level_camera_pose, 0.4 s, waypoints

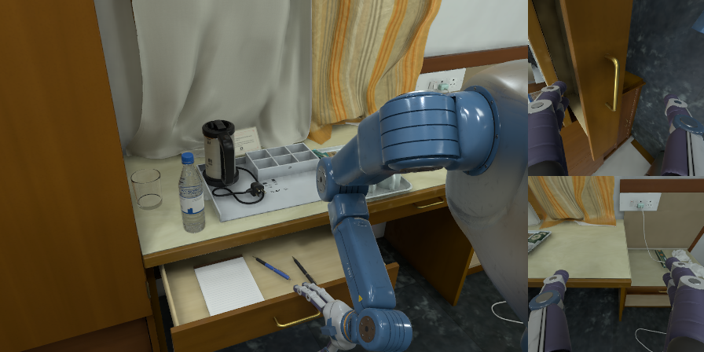R 826 548 1105, -35 36 87, 92 -4 39, 126, tips 0 -75 146, 12 74 147, -12 74 147. L 106 753 640, -43 65 63, 24 75 -61, 126, tips 0 76 145, 12 -74 147, -12 -74 147. Camera 1384, 0 51 86, 100 0 0
R706637526465536587592496539126t500500500i500500500m500500500 L526688410457565563524575439126t500500500i500500500m500500500

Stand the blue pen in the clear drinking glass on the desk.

L526685414457570557521569431104t500485500i500514499m500515500
